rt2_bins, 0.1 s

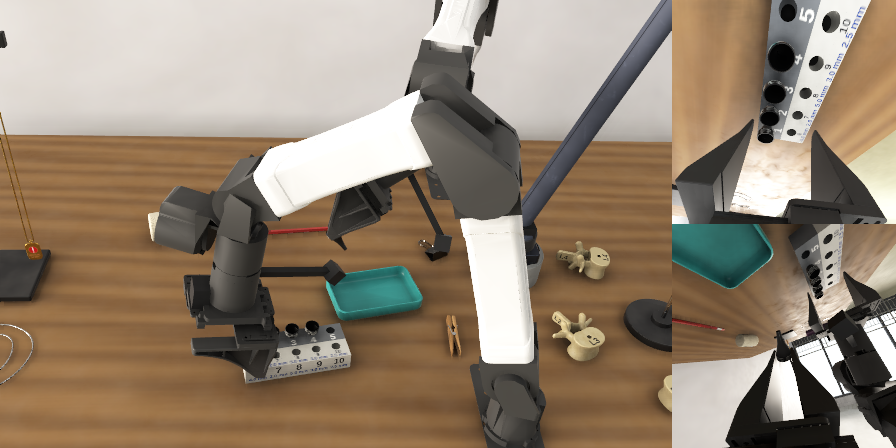R 282 95 142, 80 5 -60, 7 98 17, 18. L 382 213 31, 16 4 -99, -25 97 0, 75. Camera 321 825 685, -4 -81 -59, -100 1 5

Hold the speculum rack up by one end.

0 128 128 128 128 128 128 203 128 128 126 128 127 128 0
